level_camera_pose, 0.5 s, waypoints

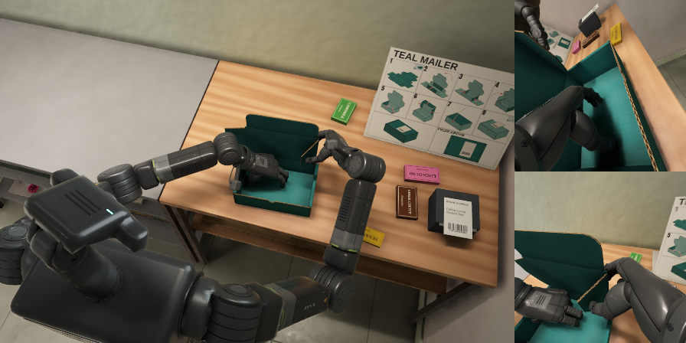R 116 1027 628, -65 74 14, 21 -1 98, 38, tips 14 18 124, 24 70 126, 6 72 125, -10 40 66, -21 39 60. L -11 1172 599, 1 100 0, -100 1 -3, 77, tips 15 -1 124, 24 -93 125, 6 -93 125, -10 -40 66, -21 -39 59. Base. Camera 1969, -3 88 48, 100 4 0
R529757407435574514521499598038t500500500i500500500m500500500r500500500l500500500 L497793400501600500400501497077t500500500i500500500m500500500r500500500l500500500 B500500500

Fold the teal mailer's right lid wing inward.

R528757409435574514521500598027t501500500i500487499m500490500 L496797400501600500400501497085t501507499m500497501r499500500
